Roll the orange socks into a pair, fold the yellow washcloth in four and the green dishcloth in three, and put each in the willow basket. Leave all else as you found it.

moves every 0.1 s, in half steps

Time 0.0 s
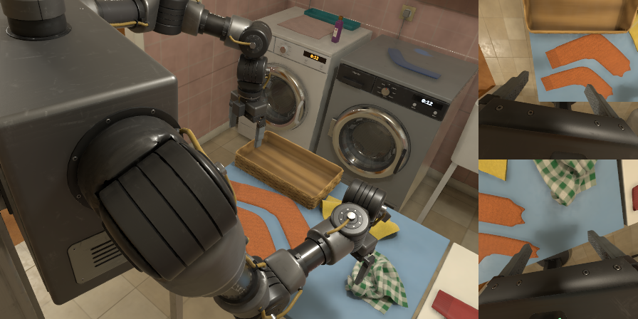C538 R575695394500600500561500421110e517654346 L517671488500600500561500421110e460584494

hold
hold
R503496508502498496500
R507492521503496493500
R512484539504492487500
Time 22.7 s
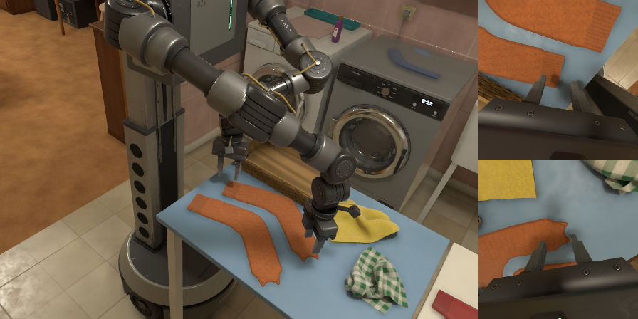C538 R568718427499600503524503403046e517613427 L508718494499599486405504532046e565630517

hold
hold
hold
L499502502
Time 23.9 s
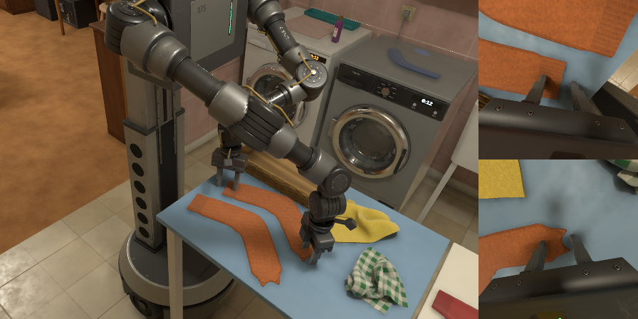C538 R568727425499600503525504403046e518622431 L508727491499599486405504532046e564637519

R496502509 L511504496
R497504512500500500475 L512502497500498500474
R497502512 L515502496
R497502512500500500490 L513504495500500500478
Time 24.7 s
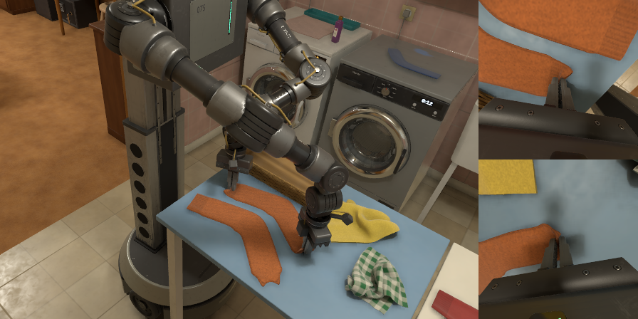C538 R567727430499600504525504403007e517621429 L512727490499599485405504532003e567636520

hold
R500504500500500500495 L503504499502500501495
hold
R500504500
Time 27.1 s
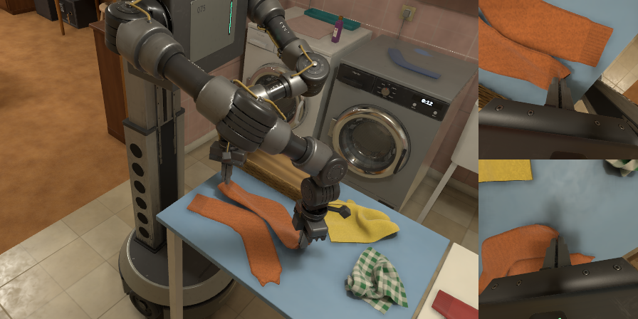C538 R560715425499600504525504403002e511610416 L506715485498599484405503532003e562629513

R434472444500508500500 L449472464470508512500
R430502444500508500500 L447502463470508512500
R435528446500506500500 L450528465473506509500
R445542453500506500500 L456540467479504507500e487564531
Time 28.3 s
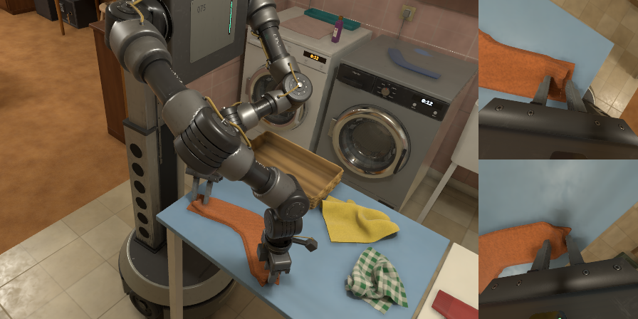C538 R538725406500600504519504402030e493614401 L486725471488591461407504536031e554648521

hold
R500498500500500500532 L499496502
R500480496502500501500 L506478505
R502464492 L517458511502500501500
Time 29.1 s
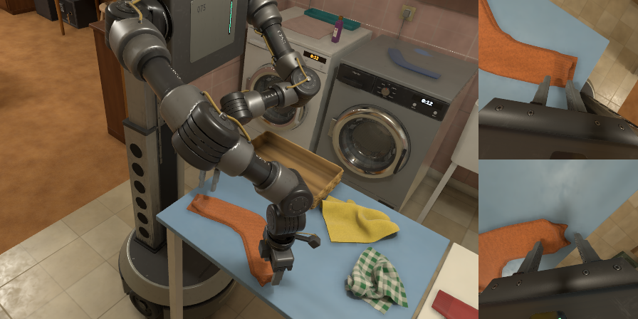C538 R538719404499600505519505402062e492610399 L493713476488593465407503537031e560642520

L584450552518504495500e566408488
R500498500 L591452560521504494540e571392492
L593460565521504494540e573398506
L591466564521504494540e567400513
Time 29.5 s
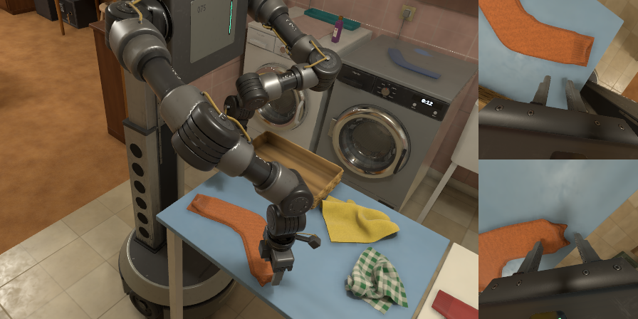C538 R538719404499600505519505402062e491610399 L509705486491597476408501539036e573625519

L588474565518504495540e562422528
L587478564516502494540e558438537
L584482565516500494540
L584484565517500493531
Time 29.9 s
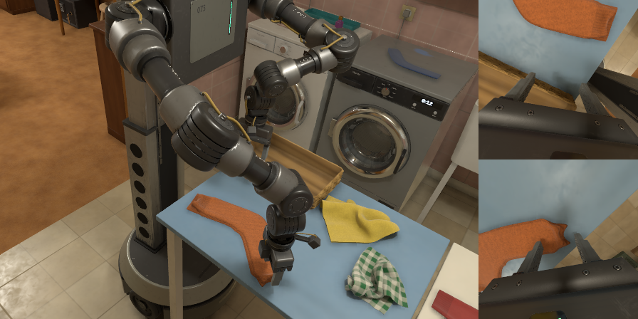C538 R538719404499600505519505402062e491610399 L525700498494599486409500541094e584612525

L586486566517500493500
L586488566514500494500e549462559
L588490567514500494500e546446556
L582494564514500494500e538448550
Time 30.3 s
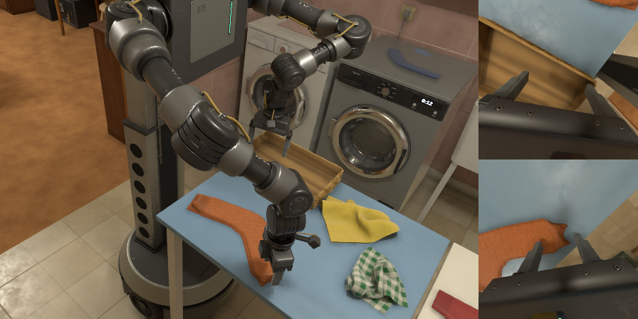C538 R538719404499600505519505402062e491610399 L541698510498600495409500541110e594605536

L554496544e524466534
hold
L504500502
hold
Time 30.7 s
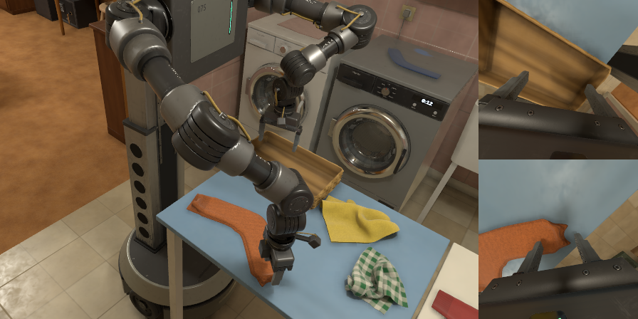C538 R538719404499600505519505402062e491610399 L548697516500600499409500541110e597601541

L500500500
R500510500
R501526503
R499538502
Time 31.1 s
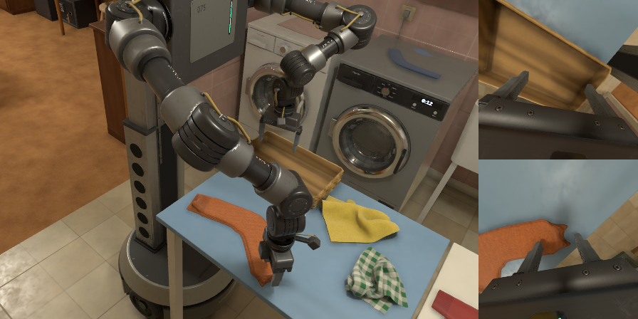C538 R538721404499600505519505402062e492611400 L548697516500600500409500541110e597601541

R500540500
R499532502
R498518508
R498504513500500500481
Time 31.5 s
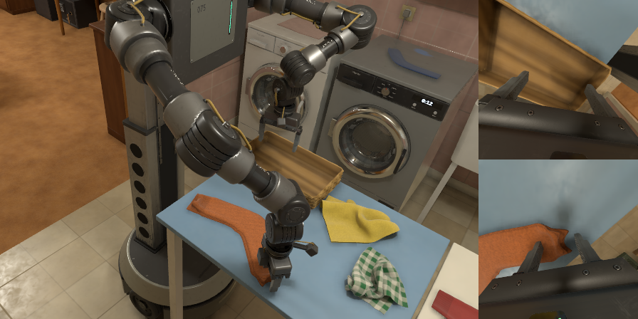C538 R538727405499600505518505402062e493616402 L548697516500600500409500541110e597601541

R497502516
R496502518500500500463
R495502520
R496504518498500499460
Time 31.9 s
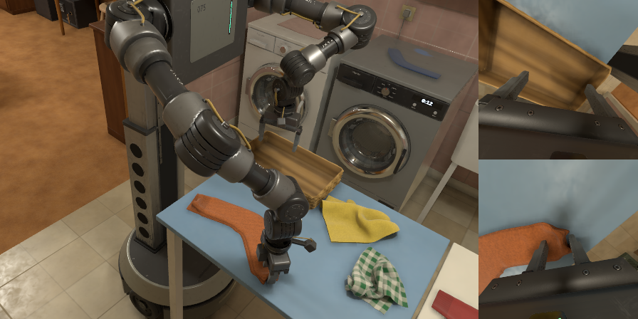C538 R537727408499600506519506402034e492616402 L548697516500600500409500541110e597601541

R496504518
R495504515500500500490
R497506507500500500495e502498501
hold
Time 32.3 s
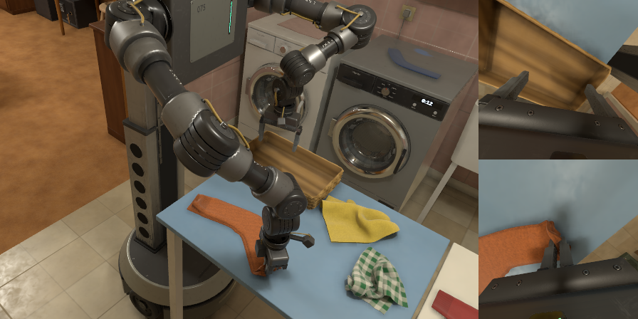C538 R537727410499600505518505402009e492616401 L548697516500600500409500541110e597601541

R498506504500500500495
hold
hold
R499490506496500500500
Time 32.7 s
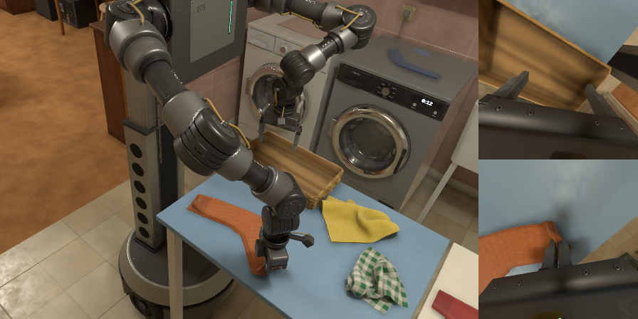C538 R537727411499600505518505402005e492615401 L548697516500600500409500541110e597601541

R496460518487500498500
R494440530479500497500
R491438542476500495500
R488452556471500495500e532470516
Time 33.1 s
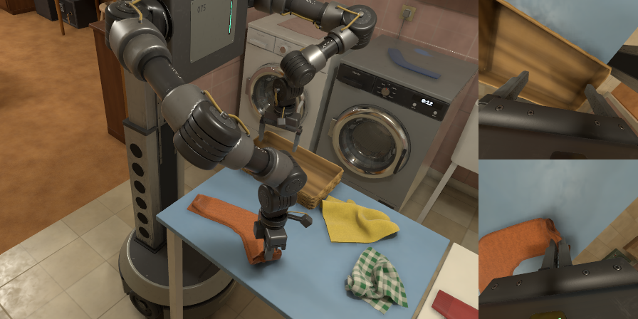C538 R535717417502600492518492402005e492609400 L548697516500600500409500541110e597601541

R486464571467500495500
R487478578464498496500
R486488575465500494500
R487504567467500495500
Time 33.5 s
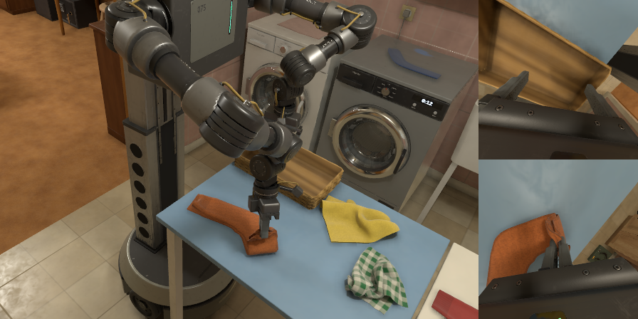C538 R533713431506595471518470406005e503608408 L548697516500600500409500541110e597601541

R487520558470500494500
R492540549471500495500
R491558542473500496500
R494554530478500496525e535562584
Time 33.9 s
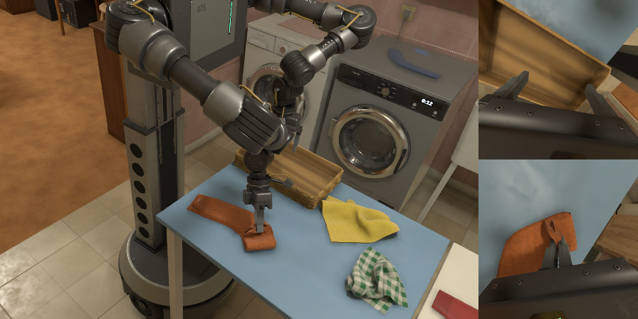C538 R531721440508588454517453413005e515619425 L548697516500600500409500541110e597601541

R497532516e518534549
hold
hold
hold
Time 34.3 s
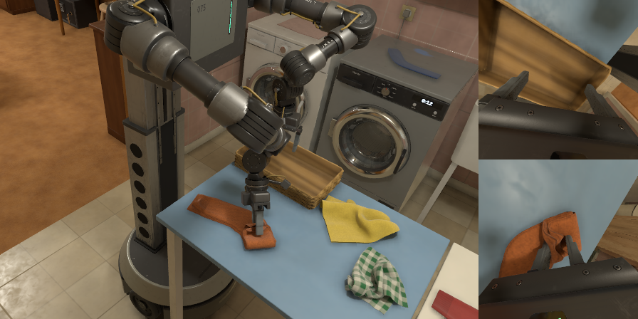C538 R531723441509587451516450415029e518623431 L548697516500600500409500541110e597601541

hold
R497484510506500501500e506478496
R493456528514500503500e515444492
R491438531528500507530e499424457
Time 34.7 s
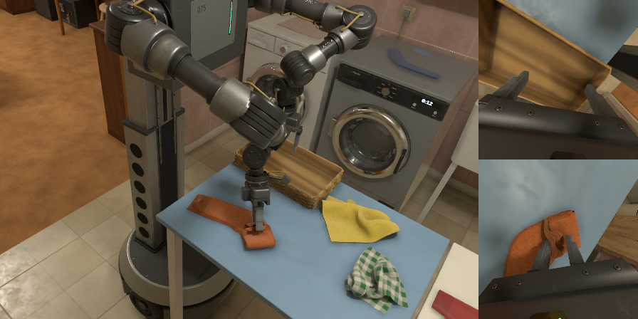C538 R531719444509589456517455412030e519619431 L548697516500600500409500541110e597601541

R495442515544500510500e459422407
R499454488560502514500
R506464465569500514500
R511474454575500514500
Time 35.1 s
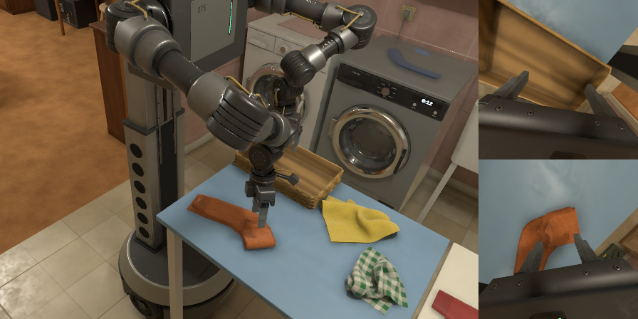C538 R530711442500600491518491402060e506606410 L548697516500600500409500541110e597601541

R513484451578500513500
R514494453578500513500
R512504452576500513500
R511514454572500513500
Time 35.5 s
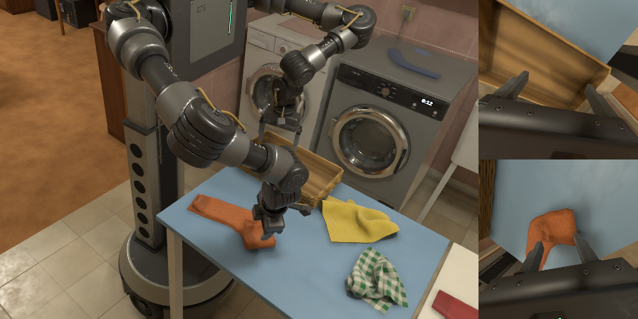C538 R532710433491592539517540410060e490607397 L548697516500600499409500541110e597601541

R509524458564502511500
R507528463556500509500e552556552
R506520474541500507500
R507506486521500502500
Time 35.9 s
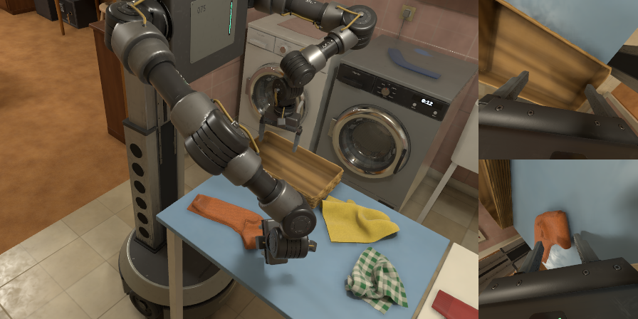C538 R534714426487574566514568428060e497617405 L548697516500600500409500541110e597601540

hold
hold
hold
R500522513
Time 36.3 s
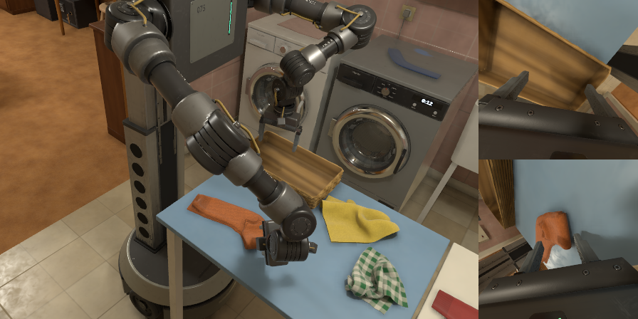C538 R534714426487573567514568428060e498618406 L548697516500600500409500541110e597601541

R502540528
R499540544
R498520546500500500496
R493508541
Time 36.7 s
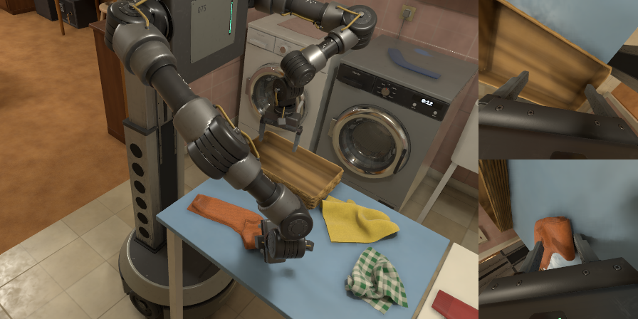C538 R534720434487573567514568428060e498623408 L548697516500600500409500541110e597601541

R492504534500500500480
R493506523
R497508516500500500480
R497514510
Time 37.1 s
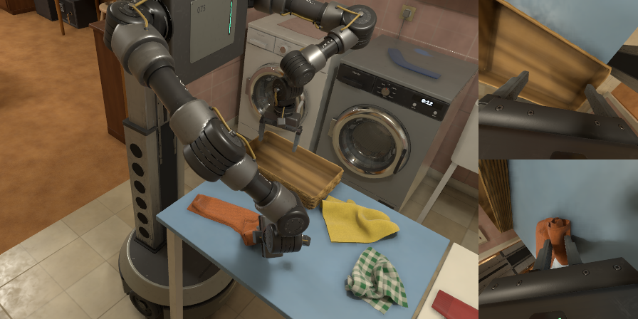C538 R533722438487573567514568428024e496624407 L548697516500600500409500541110e597601541

R499516506500500500490
R498512504500500500490
R499504502500500500492
R500500500500500500493
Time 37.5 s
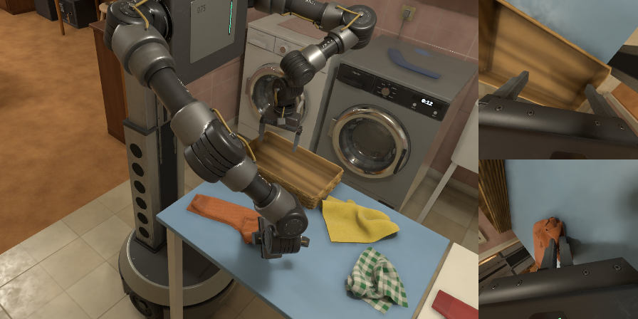C538 R532724439487573567514568428007e496625408 L548697516500600500409500541110e597601541

hold
hold
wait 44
R499498502496500498500
R496480503478500496500
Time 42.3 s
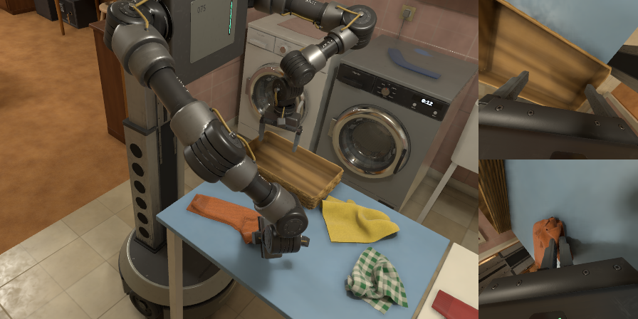C538 R532723439487574566514567427007e496625408 L548697516500600500409500541110e597601541

R496456500455500492500
R495444502435500488500e456430443
R494450508427500485500
R489462523425500486500
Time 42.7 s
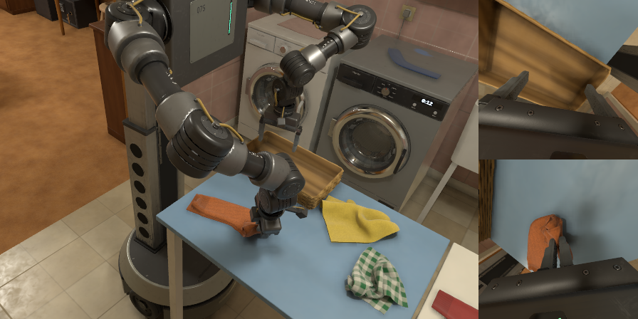C538 R531715440494595531518532407007e489614399 L548697516500600500409500541110e597601541

R483472539425500486500
R478482549426500487500
R477490551431498486500e620492601
R480506546441498489500e623506622
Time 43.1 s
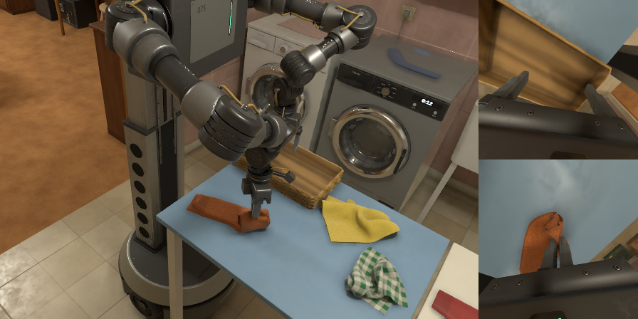C538 R527711448502599486518486403007e503610408 L548697516500600500409500541110e597601541

R483524540452498490500e611518634
R483546536459500493500e587546638
R484562532461500492528e573556647
R490552522471500495500e550546618
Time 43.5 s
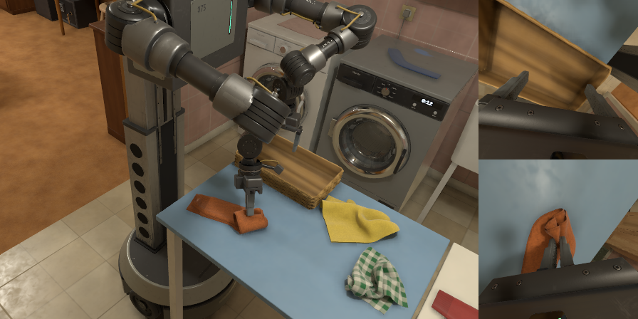C538 R525720455508592461517460410015e521617433 L548697516500600500409500541110e597601541

R495528511e527522569
R499506502
hold
R497480512506500501500
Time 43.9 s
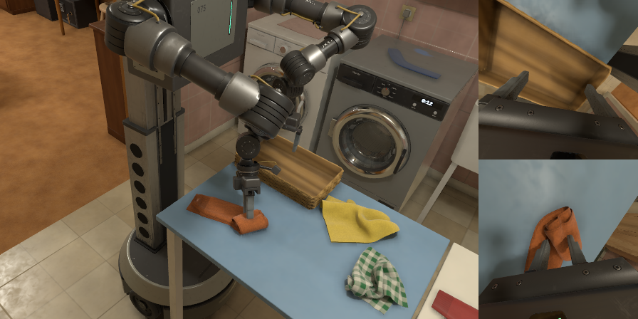C538 R524722456508590457517456412035e524619441 L548697516500600500409500541110e597601541

R493450528514500503535e507450481
R495434524530500508500e491422440
R497438505544500510500
R502448477556502512500
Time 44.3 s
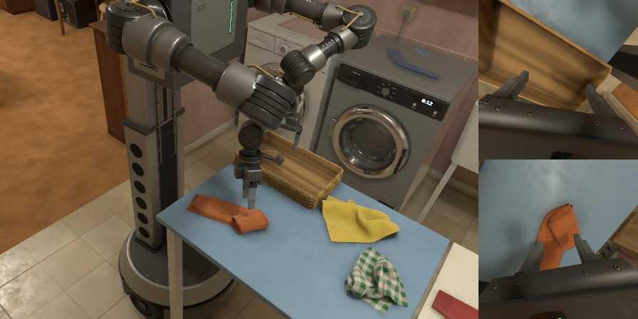C538 R524711459504597476518476405066e522608431 L548697517500600499409500541110e597601541

R508456453567502513500
R511470441571500514500
R514482440574500513500
R513500451574500513500
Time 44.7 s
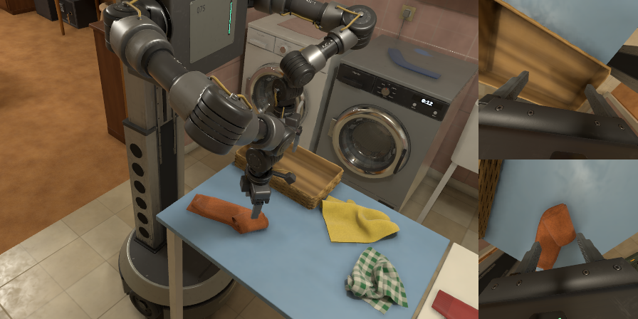C538 R525706449495598520518521404070e497601402 L548697516500600500409500541110e597601541

R513514455574500512500
R512532457573500511500
R508548455570500512500
R505542467553500510500
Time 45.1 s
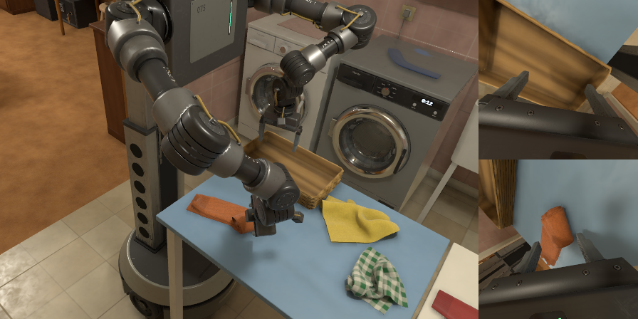C538 R527712441487578561515563423070e487611397 L548697516500600500409500541110e597601541

hold
hold
hold
hold
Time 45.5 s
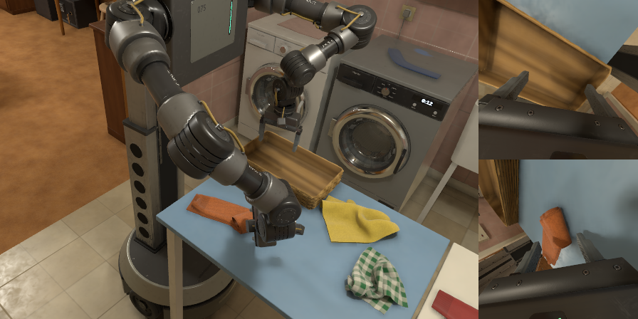C538 R527713440487573567514568428070e489616400 L548697516500600499409500541110e597601541

R497520516
R495538533
R492540549e501528512
R493522552501502498496e498516504
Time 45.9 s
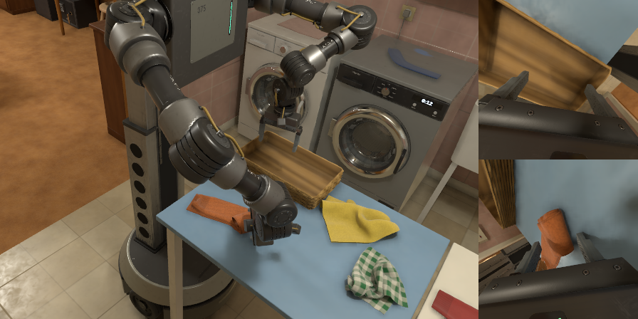C538 R526719446487573567514568428070e490620401 L548697516500600500409500541110e597601541

R491508547e492508498
R491504536500500500475e493508501
R494506522500500500500
R498512513500500500473
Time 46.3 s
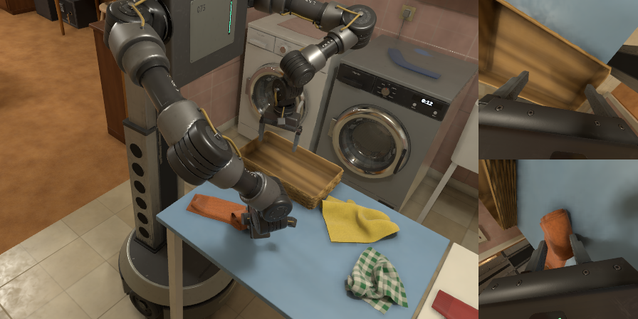C538 R525720452487573567514568428038e489622401 L548697516500600500409500541110e597601541

R500518504
R501520503500500500490
R499516502500500500490
R499506502500500500490
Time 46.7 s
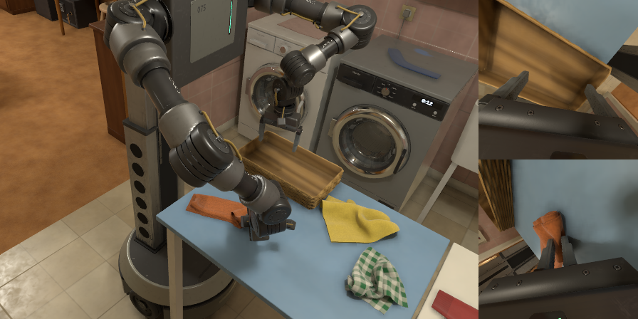C538 R525724453487573567514568428012e490624403 L548697516500600500409500541110e597601541

R500502500500500500493
R500500500500500500494
R500500500500500500495
R500498500496500500500
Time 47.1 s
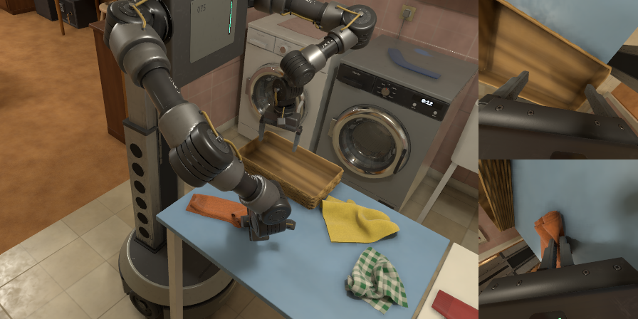C538 R525723453487573567514568428008e490624403 L548697516500600500409500541110e597601541

R505476494474500494500
R509454486450498489500
R509444486435492482500
R500454496436484480500e537426502
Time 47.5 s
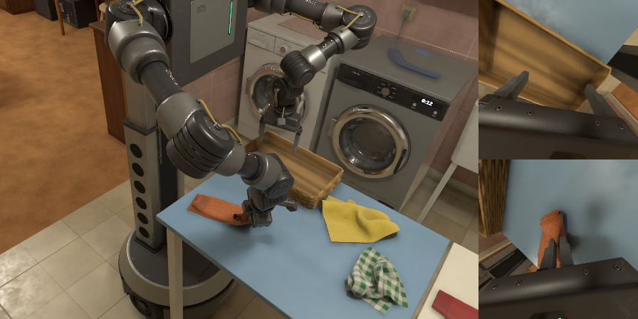C538 R526716451492591542520542412008e489615399 L548697516500600500409500541110e597601541

R490468506442470478500
R483478512446460478500
R473484518449454477500
R468488520450452476500e565496554
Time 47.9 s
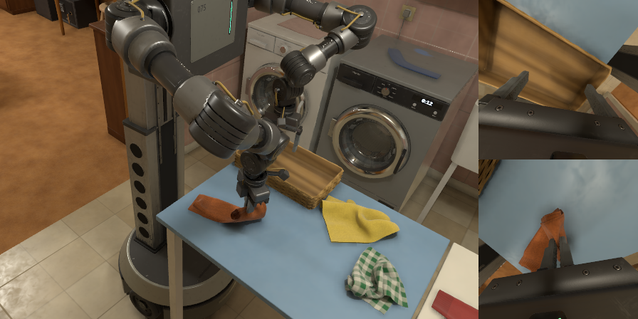C538 R522712454500600507546506411008e499606404 L548697516500600500409500541110e597601541

R465492521452450475500e561520558
R470498521457448475500
R472512520467442473500
R474528521473436473500e513576537
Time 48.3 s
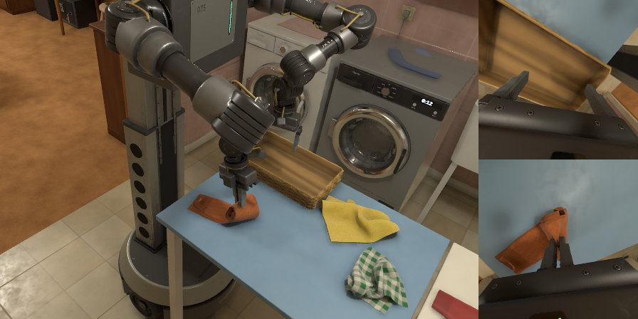C538 R517712457519597485572476435007e509610415 L548697516500600500409500541110e597601541

R473542518479436474500e476596513
R473548518481440475528e439612488
R480538510486458482500e440582477
hold
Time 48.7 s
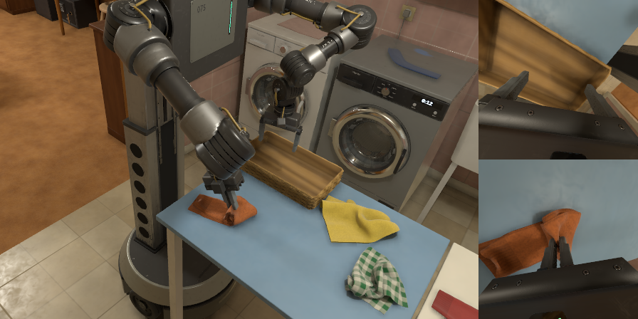C538 R513720460537592485585460465016e501628414 L548697516500600500409500541110e597601541

R498504499497494496500
hold
R500502500500500500500
hold
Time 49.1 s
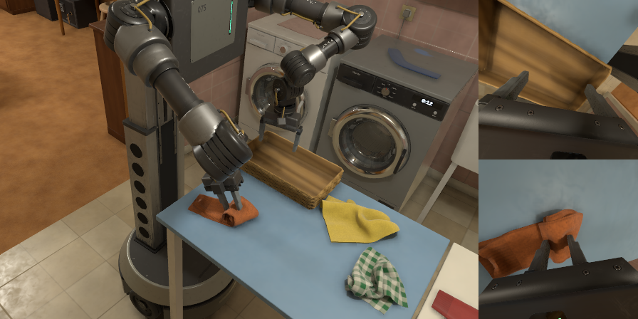C538 R513720460538591485585459466035e500629413 L548697516500600500409500541110e597601541

hold
hold
hold
hold
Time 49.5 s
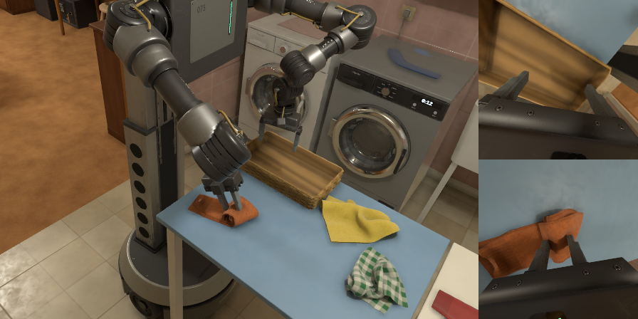C538 R513720460538591485585459466035e500629413 L548697516500600500409500541110e597601541

hold
hold
hold
hold
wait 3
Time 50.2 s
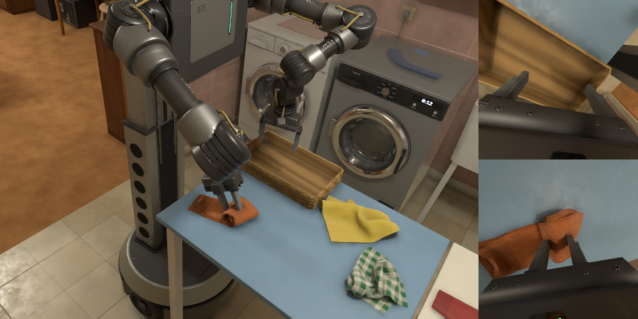C538 R513720460538591485585459466035e500629413 L548697516500600500409500541110e597601541

hold
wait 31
R497496501
R486468506505500509500
R475436510508500520540e554432517
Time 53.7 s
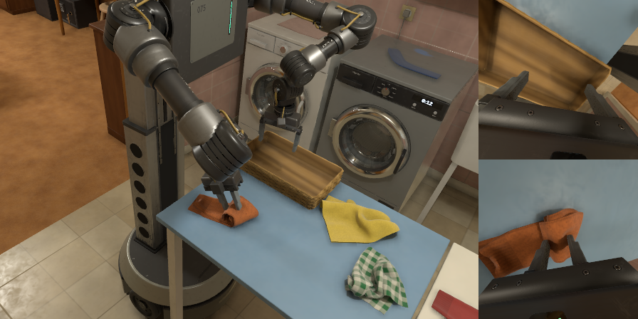C538 R512718461536592486585461466035e501628414 L548697516500600500409500541110e597601541

R490420502514502540540e536388484
R515424492520500559540
R544440483528500571540
R557454479532498576530
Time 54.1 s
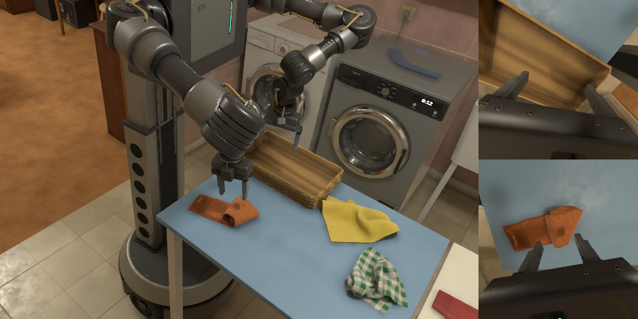C538 R513705460505600496593494463070e504608408 L548697516500600499409500541110e597601541

R557478479530500575500
R550500484529500572500e554490553
R540522491527502564500e571514579
R530534492523502553500e572522595
